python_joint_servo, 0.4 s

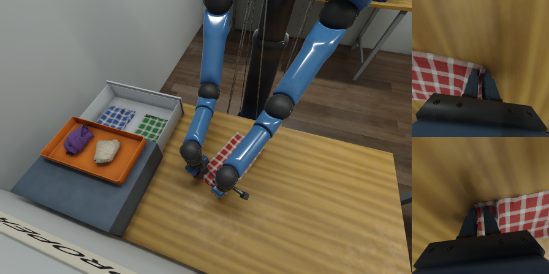R joints -8 30 70 7 -102 -59, 594 -116 15, -6 11 -99, -93 37 9, 20. L joints -19 50 35 6 -87 -93, 640 -5 14, -8 -8 -99, 93 -37 -4, 15. Torso joints 648. Base. Camera 909 60 885, -49 -22 -84, -35 94 -4
right.servo_j([-0.141, 0.524, 1.226, 0.121, -1.788, -1.025])
right.gripper.move(0.020)
left.servo_j([-0.337, 0.865, 0.606, 0.101, -1.518, -1.624])
left.gripper.move(0.015)
torso.move(0.648)
base.move(0.000, 0.000, 0.000)

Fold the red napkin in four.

right.servo_j([-0.144, 0.513, 1.233, 0.130, -1.799, -1.020])
right.gripper.move(0.010)
left.servo_j([-0.335, 0.823, 0.675, 0.103, -1.545, -1.623])
left.gripper.move(0.007)
